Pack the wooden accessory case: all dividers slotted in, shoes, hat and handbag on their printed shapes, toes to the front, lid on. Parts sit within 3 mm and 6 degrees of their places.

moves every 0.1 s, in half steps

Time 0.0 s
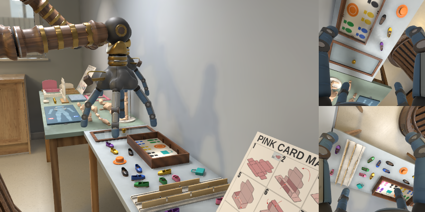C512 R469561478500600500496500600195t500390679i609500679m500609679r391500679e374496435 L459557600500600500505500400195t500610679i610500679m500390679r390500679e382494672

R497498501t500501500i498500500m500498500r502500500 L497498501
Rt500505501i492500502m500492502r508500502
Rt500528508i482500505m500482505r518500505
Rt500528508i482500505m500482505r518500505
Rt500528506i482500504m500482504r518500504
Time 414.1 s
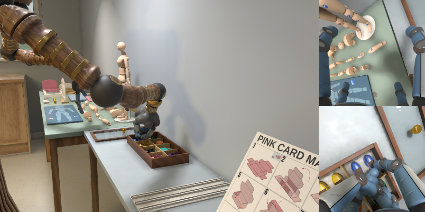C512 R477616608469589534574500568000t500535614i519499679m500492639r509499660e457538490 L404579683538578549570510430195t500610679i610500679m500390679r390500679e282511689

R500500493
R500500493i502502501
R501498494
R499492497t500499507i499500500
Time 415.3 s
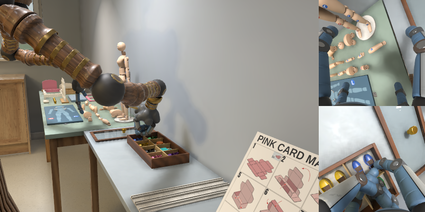C512 R477612608469589533574500568000t500535614i519500679m500492639r509499660e459536488 L404579683538578549570510430195t500610679i610500679m500390679r390500679e282511689

R499490497t500499507
R500480496t500499506
R504474493498500499500
R508470491493504496500t500499507
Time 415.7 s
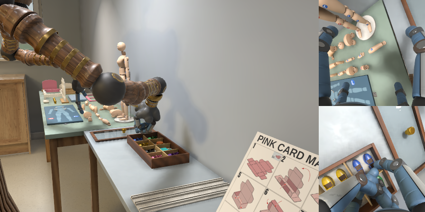C512 R477609607469589533574500568000t500535614i520500679m500492639r509499660e460535487 L404579683538578549570510430195t500610679i610500679m500390679r390500679e282511689

R510472492488510493500t500499508
R515482495481516489500
R515494498473520486500
R515502498471524482500
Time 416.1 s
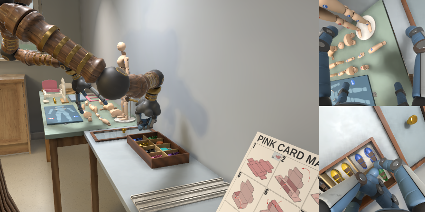C512 R481605606480595523581503559000t500535614i520500679m500492638r509499660e463530491 L404579683538578550571510430195t500610679i610500679m500390679r390500679e282511689

R515506498470526480500e518466551
R514506497472522481500t500499507
R513504498478520482500t500499506
R508504498485514486500
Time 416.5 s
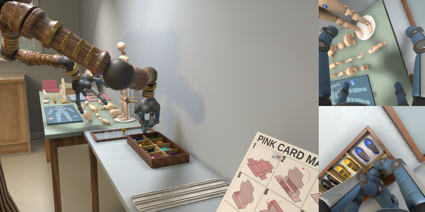C512 R485607605496600505591502542000t500535614i520500679m500492639r509499660e466525500 L404579683538578550571510430195t500610679i610500679m500390679r390500679e282511689

R504502498489508491500t500499507
R501500498496504495500t500499508
hold
R499498497
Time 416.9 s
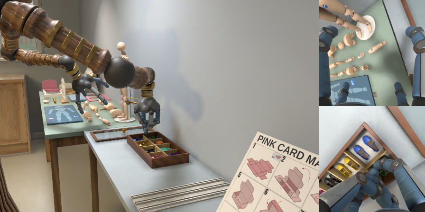C512 R486607605500600500592500539000t500535614i520500679m500492638r509499660e466524503 L404579683538578549570510430195t500610679i610500679m500390679r390500679e282511689

hold
hold
R492498498508494507500t500499507
R486498501515486514500
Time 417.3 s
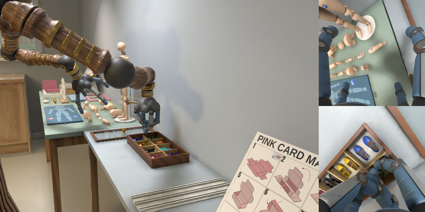C512 R485607605498600502591501541000t500535614i520500679m500492639r509499660e466524502 L404579683538578549570510430195t500610679i610500679m500390679r390500679e282511689

R481498500522478518500
R478500501528476519500
R477500503533474520500t500499508e487526460
R477500503533474520500
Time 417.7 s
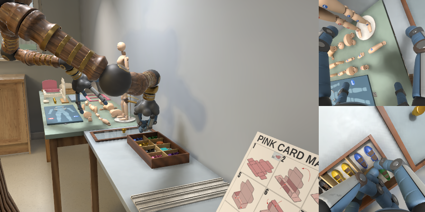C512 R480608607482596520582503557000t500535614i520500679m500492639r509499660e464530493 L404579683538578549570510430195t500610679i610500679m500390679r390500679e282511689

R480502502529478518500
R483508501525482513500r512501487
R488518500515490507500
R495526497505498503500t500499507
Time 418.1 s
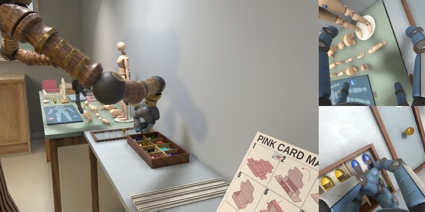C512 R477609608470590533574500567000t500535614i520500679m500492639r509499660e459535488 L404579683538578549570510430195t500610679i610500679m500390679r390500679e282511689

R497528498t500499506r512501487
R498526499
R501520498t500499507
R499512497t500499508
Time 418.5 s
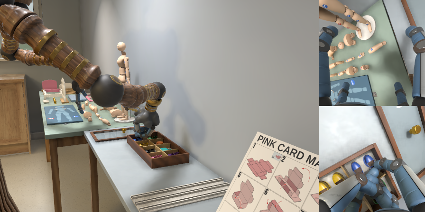C512 R476615608469589533574500568000t500535614i519500679m500492639r509499660e458538489 L404579683538578549570510430195t500610679i610500679m500390679r390500679e282511689

hold
R498502496i501500501
R500502496
R502500492i502500502
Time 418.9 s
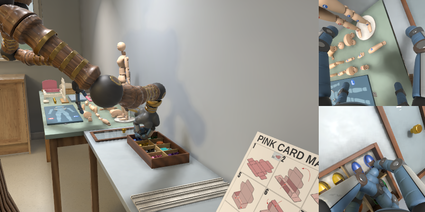C512 R477616608469589534574500567000t500535614i520500679m500492639r509499660e457538489 L404579683538578549570510430195t500610679i610500679m500390679r390500679e282511689

R501500491t500499507
Ri499500500e506494501
R498494496i497499499
R498488499i495498497
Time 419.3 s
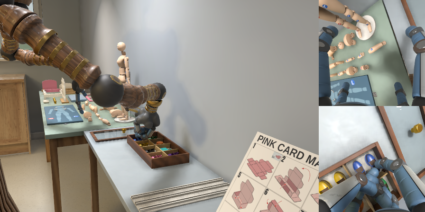C512 R477615607469589534574500567000t500535614i521500680m500492639r509499660e458537488 L404579683538578549570510430195t500610679i610500679m500390679r390500679e282511689

R498482499t500499508i495499497
R498478499i499500499
Ri501501500
R499494497
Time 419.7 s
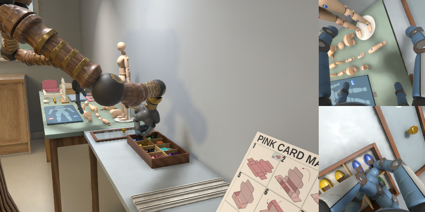C512 R477612607470589533574500567000t500535614i519500678m500492638r509499660e459536488 L404579683538578549570510430195t500610679i610500679m500390679r390500679e282511689

hold
Rt500499507
hold
R497496498
R499492497
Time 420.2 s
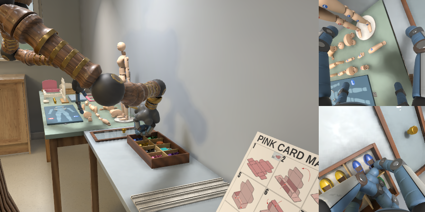C512 R477612607469589533574500568000t500535614i519500678m500492639r509499660e459536488 L404579683538578549570510430195t500610679i610500679m500390679r390500679e282511689

R501482494t500499508
R504472493498500499500
R507468492495504497500
R511472493487510494500
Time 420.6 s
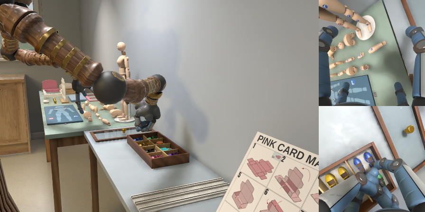C512 R478606606472591531575501566000t500535614i519500678m500492639r509499660e460534487 L404579683538578550570510430195t500610679i610500679m500390679r390500679e282511689

R515482495478516489500
R515492498474520485500t500499507e524464533
R514502499471522482500e523464544
R515506498470524480500e517470553
